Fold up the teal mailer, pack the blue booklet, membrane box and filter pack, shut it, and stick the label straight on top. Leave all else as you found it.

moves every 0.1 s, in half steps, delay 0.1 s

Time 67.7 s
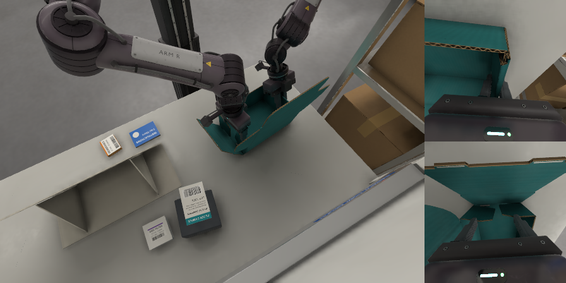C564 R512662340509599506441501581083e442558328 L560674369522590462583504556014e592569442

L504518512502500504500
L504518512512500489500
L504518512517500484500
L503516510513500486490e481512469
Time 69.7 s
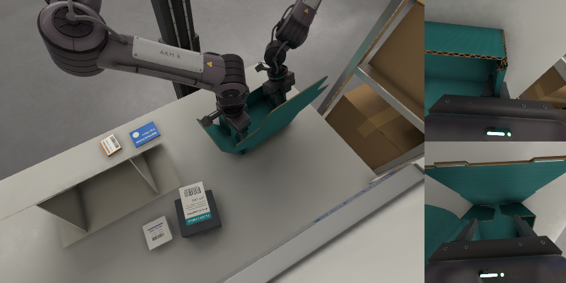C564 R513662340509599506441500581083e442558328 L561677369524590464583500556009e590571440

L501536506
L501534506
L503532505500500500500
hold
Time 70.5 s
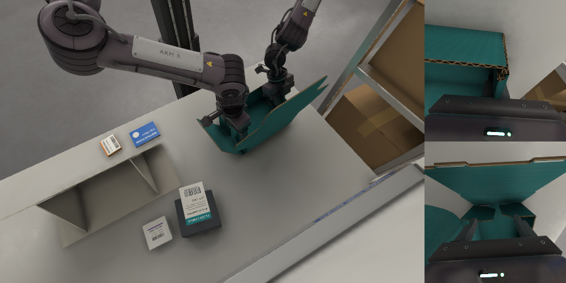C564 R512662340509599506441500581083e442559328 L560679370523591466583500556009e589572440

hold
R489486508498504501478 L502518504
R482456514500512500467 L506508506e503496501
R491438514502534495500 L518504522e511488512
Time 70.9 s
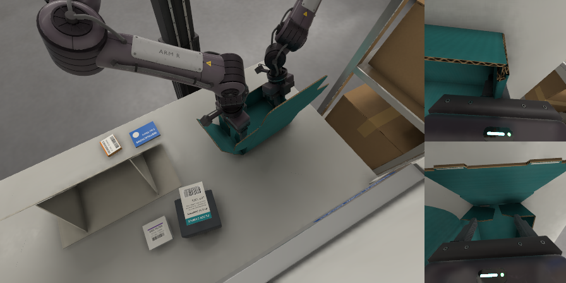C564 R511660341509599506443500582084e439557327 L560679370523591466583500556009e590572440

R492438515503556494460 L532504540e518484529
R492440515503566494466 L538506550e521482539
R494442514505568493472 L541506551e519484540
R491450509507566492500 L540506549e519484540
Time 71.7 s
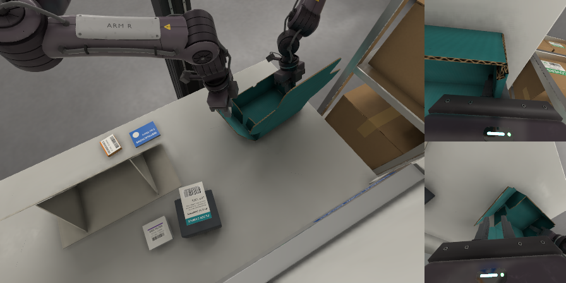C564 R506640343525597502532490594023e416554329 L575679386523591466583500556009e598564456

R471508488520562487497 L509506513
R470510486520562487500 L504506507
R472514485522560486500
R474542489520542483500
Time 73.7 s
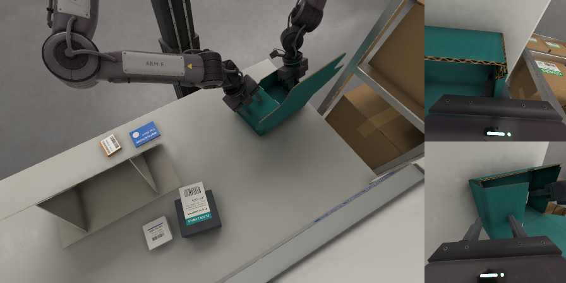C564 R532662361546589500576461552060e436575334 L577678388524591466582499557009e598563457

R503520494461506525492e587518515
R499528494463504524500
R499536489466502520494
R496544493476500515500e544532531
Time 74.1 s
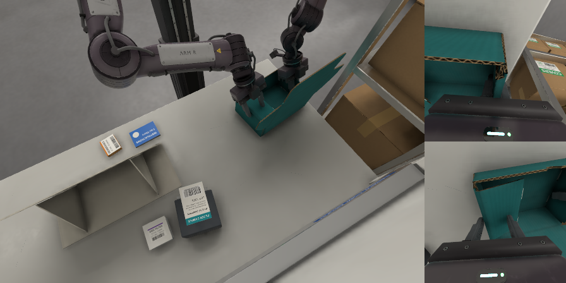C564 R533667359528591470583493556047e453579338 L577678388524591466582500557009e598563457

R495548496489500510494
R493544495
R492538498499500503484
R488524495
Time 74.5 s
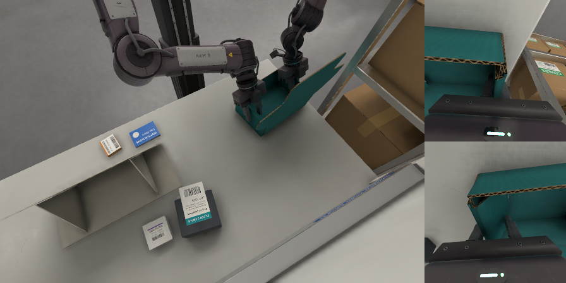C564 R532676358523591465583501556031e455583342 L577678388524591466582499557009e598563457

R489510497502500499481
R486504494
R488498495498502501490
R490494494498502501492
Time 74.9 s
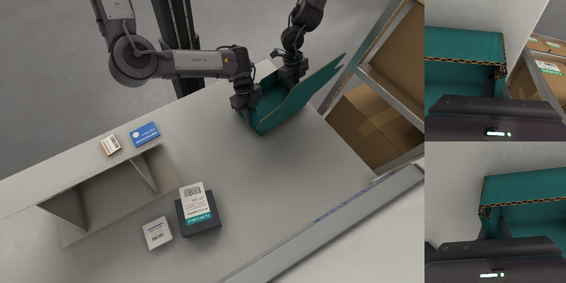C564 R530677357524591466583499556015e453583340 L577678388524591466583500556009e598563458

R494492497498500501493
R497494499498500501495
R499496498500502500495
hold
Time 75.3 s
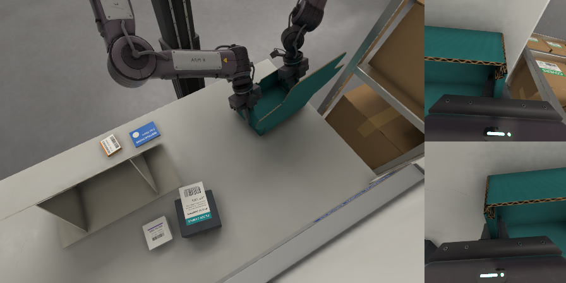C564 R529677356523591465583501556009e452583340 L577678388523591466583500556009e598563458

hold
R499498498500500500506
hold
R497502499
R497504499
R497508499
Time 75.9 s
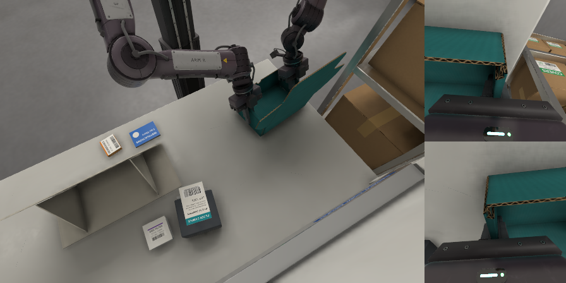C564 R529677356524591465583500556009e452582340 L577678388524591466583500556009e598563457

R497512499500502500500e510498502
R497518499
R497526499
R496528502
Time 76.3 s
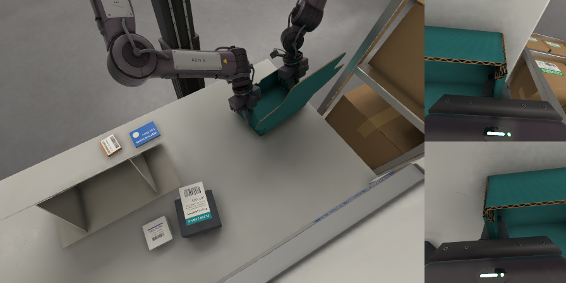C564 R529678356524591465583500556010e453582340 L577678388524591466583500556009e598563457

R496530500
R496530500
hold
hold
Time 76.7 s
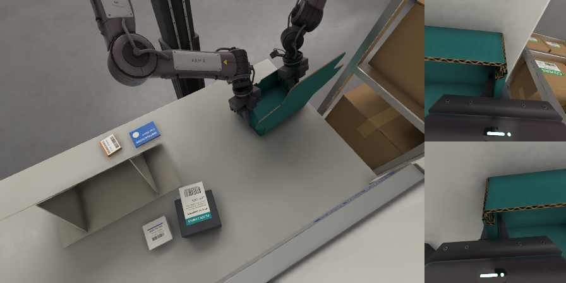C564 R529679356523591466583500556010e453582341 L577678388524591466583500556009e598563457

hold
hold
hold
hold
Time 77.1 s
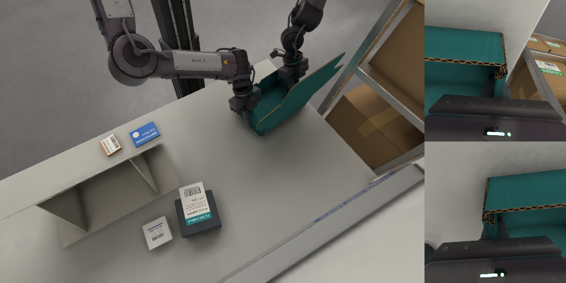C564 R529679356523591466583500556010e454583341 L577678388524591466582500557009e598563457

hold
hold
R497516499496500497507 L496508502497502499507
R497508499 L498512501
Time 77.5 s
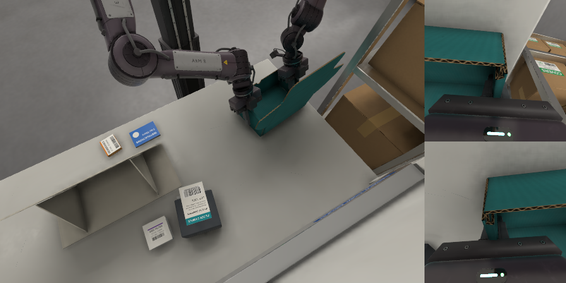C564 R529679356522591466583500556010e453583341 L577678388524591466582500557009e598563457

L499516503
L499522503
L497528504
L497530504497502499507
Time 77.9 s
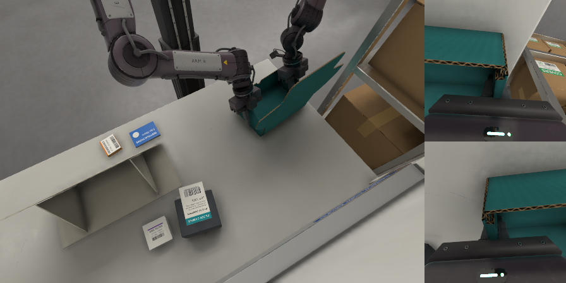C564 R529679356523591466583500556010e453583341 L577679388524591466582500557010e598564457

hold
L499528503
R497508499
hold
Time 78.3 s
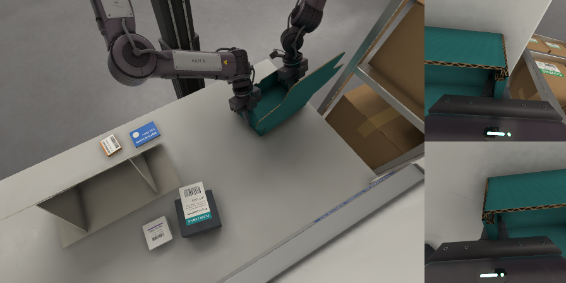C564 R529679356523591467583500556010e453583341 L577679388523591467582500557010e598564457

L498526501
R497506499 L498514501
R495504496 L495504498
R479502473 L479500477e492508477
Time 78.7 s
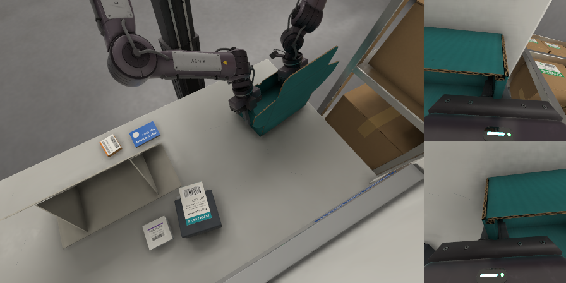C564 R529679356523591466583500556010e453583340 L577679388523591467582499557010e598564457

R460502446497498499500 L457500453495500498500e484518452
R449502434497496499500 L445502443496498497500e476528442
R447504433 L442502442497498499500e474530446
R450504436497498499500 L445502443497498499500e470528448
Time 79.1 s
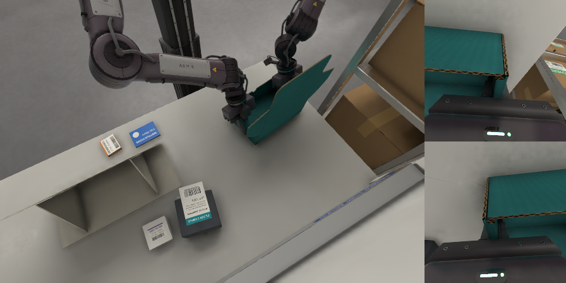C564 R520679344524591467581500558010e443576335 L568679377524591467581500558010e594569446

R453502437497498499500 L449502446497498499500e466528448
R454502438497498499500 L448502448497498499500e464528449
R456502442497498499519 L451502451497498499518e464526453
R470502461 L468502469
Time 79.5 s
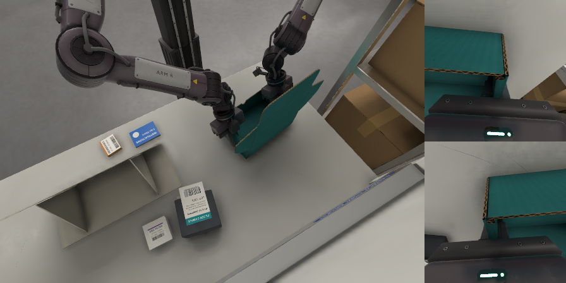C564 R510679329525591467580500560010e434569331 L556679364526591467580500561010e586574435

L485502490
hold
hold
hold
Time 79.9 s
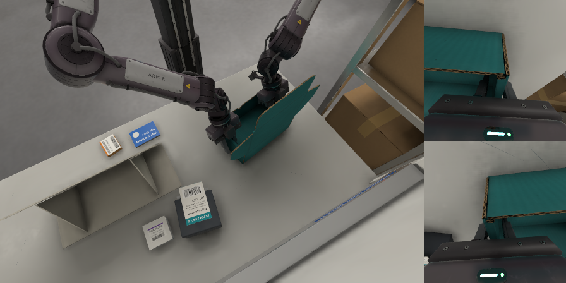C564 R510679329525591466580500560029e432569331 L556678363526591466580500560028e585575434

R498498501500500500503 L500498504500500500504
R498466501 L500466504
R501428502498500501509e485468490 L502428504497500499508e519474510
R500406504e485458488 L502406504e523464508
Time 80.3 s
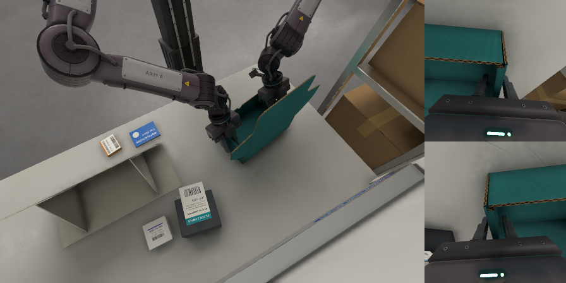C564 R510668328525591466580500560041e430565330 L556668363526590466580500560040e587572436

R490404507500496500509e477458490 L499404507500504500500e520464508
R453426518502478508500 L499426519503524501500
R415448531501458515509 L496450531504546500503
R394464538502448517500 L496462543506556499500
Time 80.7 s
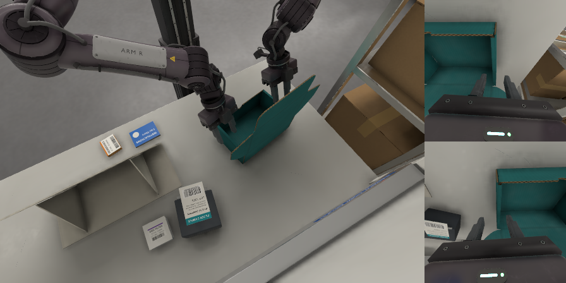C564 R500654332525592471569504573059e417555329 L556654367519591463589499545043e594563442

R388470541503448519509 L496468548506560499500
R386480540503448519500 L496474552504560500500e526456563
R386488538505446518509 L497480554504558500503
R386496533505448518500 L498486556504556500500
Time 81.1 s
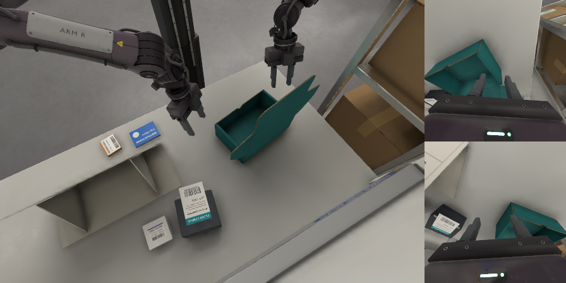C564 R475649340522596483533509594077e393547339 L555648378503592462600497501046e600554456

R385502531503448519509 L497494558504558500500
R384504529503446519500 L498500560506558499500
R382504526503448519509 L498504560506558499503
R382504524505448518500 L498508560504558500500
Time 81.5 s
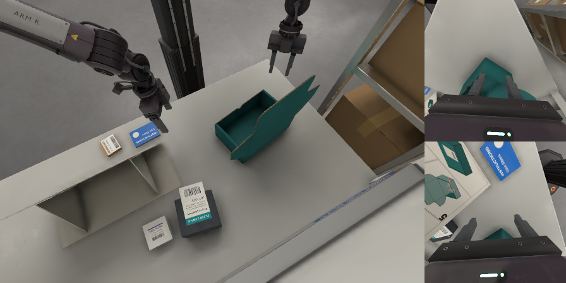C564 R450649346513599493493508599095e375542357 L554648390487594468590498457049e602550469

R384508525505446518509e453484574 L498514560504558500500e502484529
R393524520503448519500e470490550 L498516560504558500500
R409538516502452517500e487492523 L499514555504554500500
R445528511503470510500 L500510534504534498500
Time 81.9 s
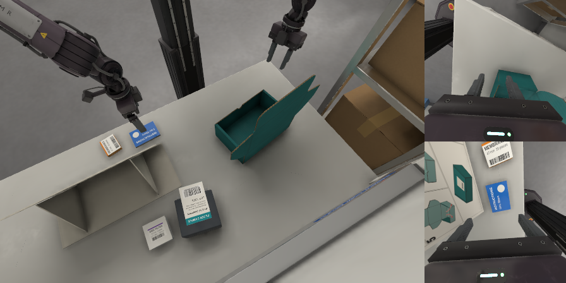C564 R426654350502600499455502589104e368539369 L553651403476595479564500423049e602547474

R484508504502490504500 L501504511
R498500501
hold
R499498503498500501500
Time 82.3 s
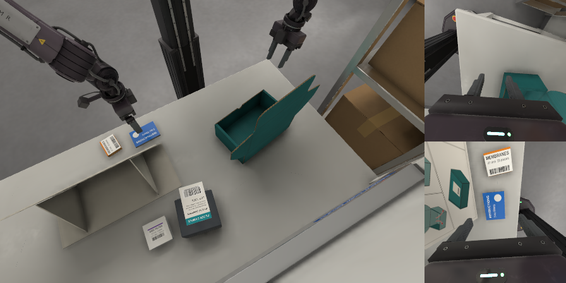C564 R424656350500600500451500587104e368539369 L554651404475595481560500420049e602547474

hold
L500498504
L500500504
L500500504
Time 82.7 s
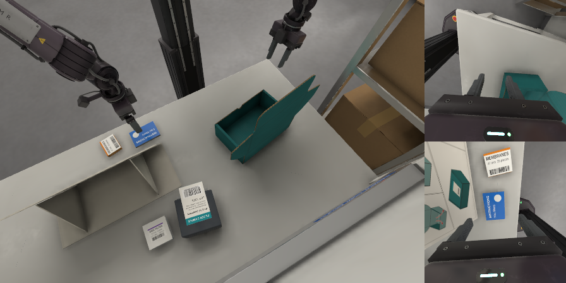C564 R424656350500600500450500587104e368539369 L553651405475595481560500420049e601547475

hold
hold
R501532502
R500564500
R499574498
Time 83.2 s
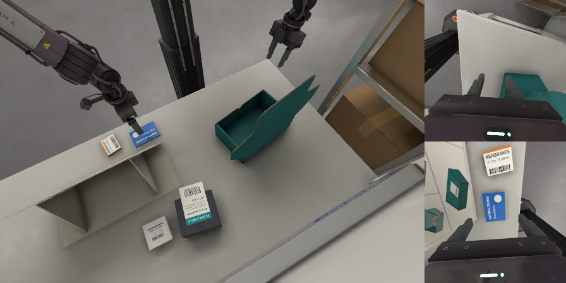C564 R424663350500600500451500587104e371541363 L553651405475595481560500420049e601547475

R499572498500500500492
R501572502
R500568504499500498486e540534456
R500548504e529530473
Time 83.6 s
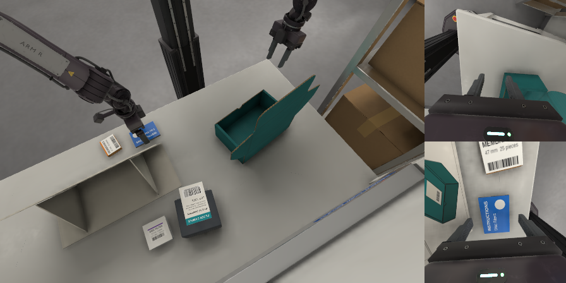C564 R424679350500600500450500587104e380547351 L554651405475595481560500420049e601548475

R499528503e517518484
Re508508494
R501502502
hold
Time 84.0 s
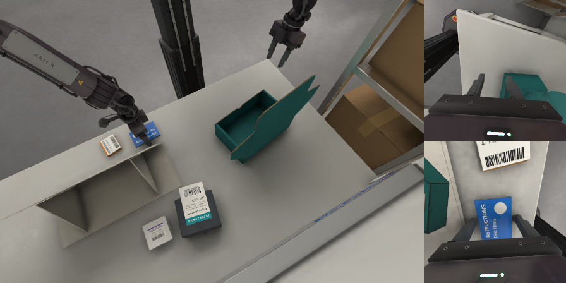C564 R424683350500600500450500587090e382549349 L553651405475595481560500420049e601547475

R498498501500500500460
R498498501500500500460
R499498503500500500460
R499500503500500500490
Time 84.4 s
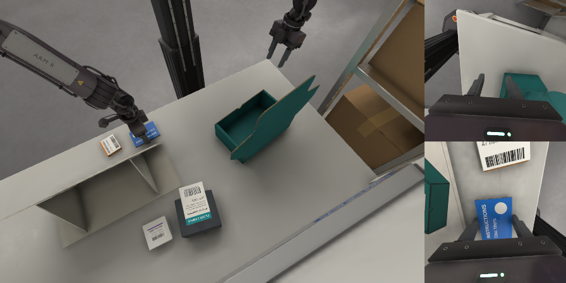C564 R424683350500600500451500587073e382549349 L553651405475595481560500420049e601547475

R499496503500500500490
R501484502500500500490
R500470500
R499452503
R499442503
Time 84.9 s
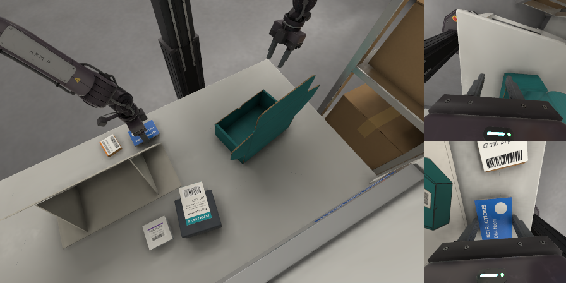C564 R424678350500600500451500587073e378546353 L553651405475595481560500420049e601547475

R499460503
hold
hold
hold
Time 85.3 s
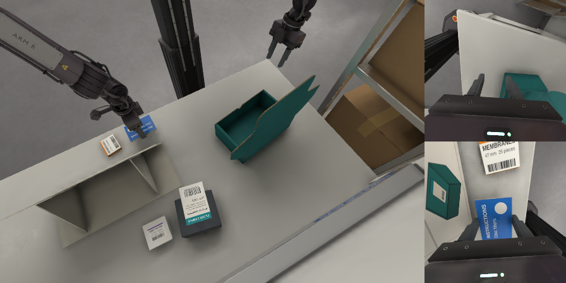C564 R424672350500600500451500587073e376543356 L553651405475595481560500420049e601547475

hold
hold
hold
hold
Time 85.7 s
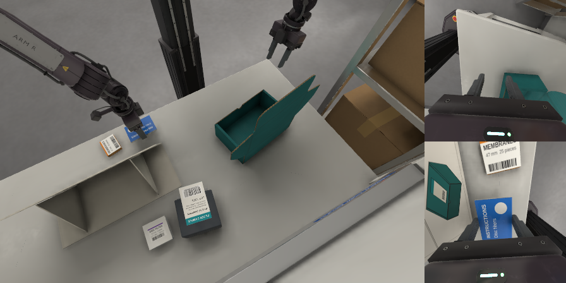C564 R424672350500600500451500587073e376543356 L553651405475595481560500420049e601547475

hold
R500498504
hold
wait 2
R547472520500498500500
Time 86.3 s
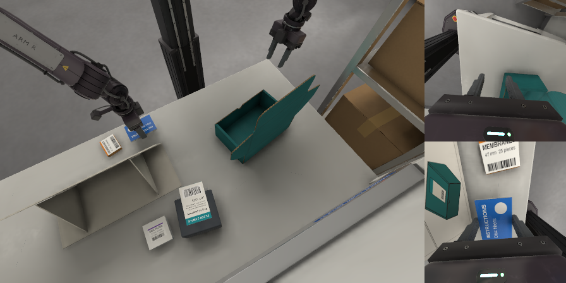C564 R424672350500600500451500587073e376543356 L553651405475595481560500420049e601547475

R597446534500496500500
R620442525501494502500
R625450509503494501500
R627458496502496499500
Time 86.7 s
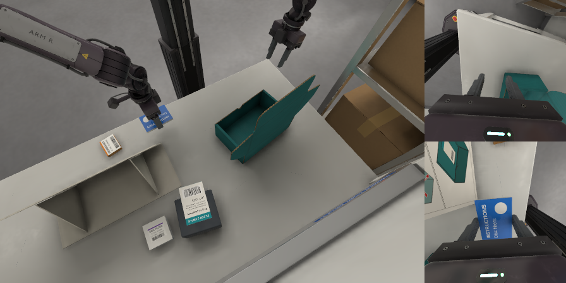C564 R448660355500600501447500585073e386549346 L554651405475595481560500420049e601547475

R628466489500496500500e615528421
R628472485500494500500
R628474482500494500500
R628478482500496500500
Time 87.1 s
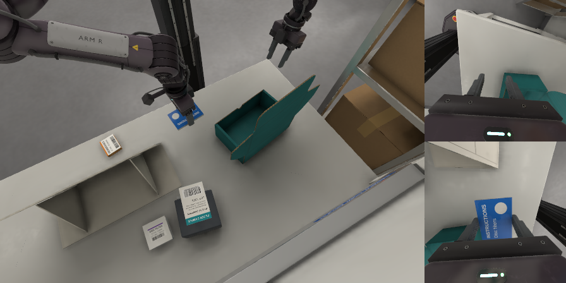C564 R480654350500600501444499583073e412554331 L554651405475595481560500420049e601547475

R627480480498496501500 L499498503
R627480480497494499500e627500483
R627484478497494499500
R621502477497494499500
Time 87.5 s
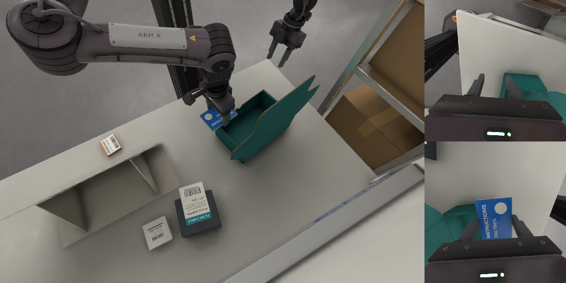C564 R506650346500600500441500581073e440555327 L554651405475595481560500420049e601547475

R605526481
R563558487499498498500
R519586492499498498500
R499600494
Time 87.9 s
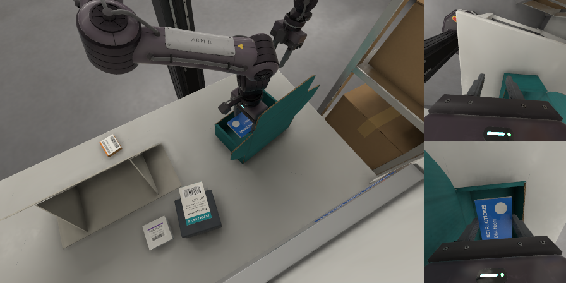C564 R522662343499600500439500579073e456562331 L554651405475595481560500420049e601547475

R494598494
R496578497e522534520
R496552500
R496530500
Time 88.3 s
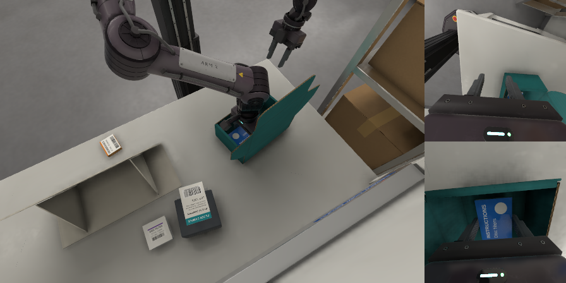C564 R522680342500600500439500579073e460570335 L554651405475595481560500420049e601548475

R496518500500500500512
hold
hold
hold
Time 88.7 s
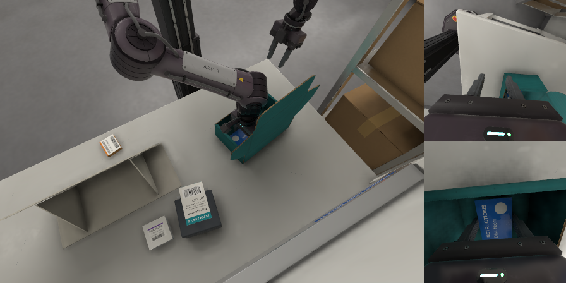C564 R522682342500600500439500579073e460571336 L554651405475595481560500420049e601547475

hold
hold
R496490500
R496448500
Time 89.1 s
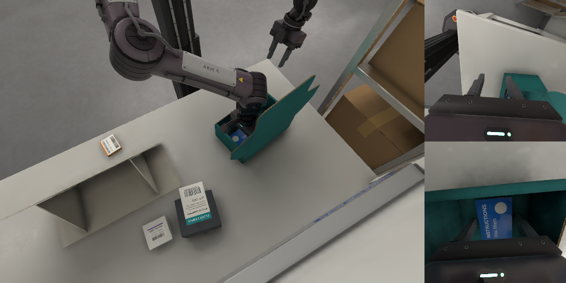C564 R522681342500600500439500579085e460571336 L554651405475595481560500420049e601548475

R498404501
R498382501
R488386502500502500500e476446476
R447416503500518500500e447458476
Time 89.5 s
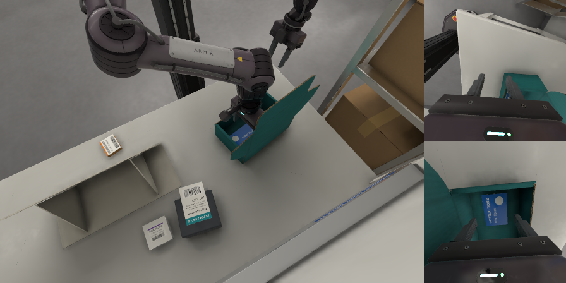C564 R520656342501600499441501581085e454560330 L554651405475595481560500420049e601547475

R404450506501534502500e410476480
R382470508503540501500e391486487
R377476511503540501500
R377480511503540501500
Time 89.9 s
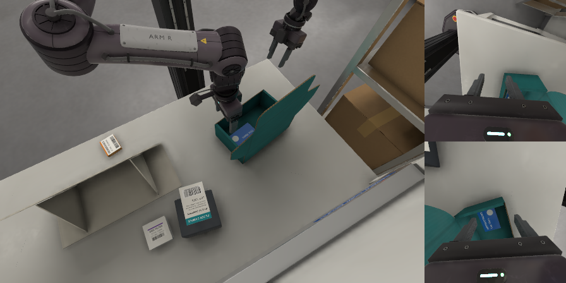C564 R498650343500600500464500593085e430555327 L554651405475595481560500420049e601548475

R381486511501540502500
R381492511501540502500
R380494509501540502500
R381500506501540502500
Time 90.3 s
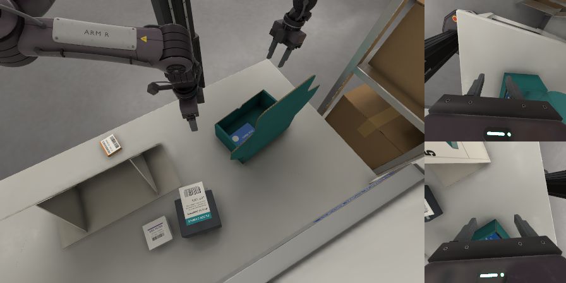C564 R471647345500600501495499600085e403552334 L554651405475595481560500420049e601547475

R380504505500540500503
R378506501500542500500
R379506498501542502500
R382508495501540502500
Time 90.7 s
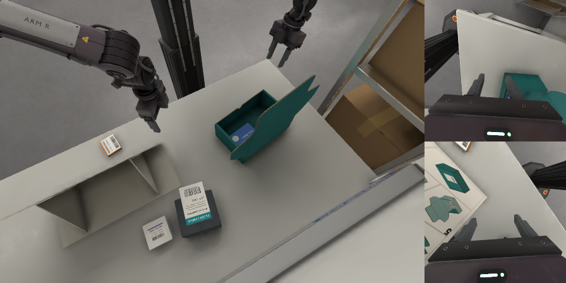C564 R445649345499600501527499596088e380544351 L553651405475595481560500420049e601547475

R384508494500540500500
R383508492498540501500e446458590
R381506488498540501500e457466586
R383508489500540500500e470470575
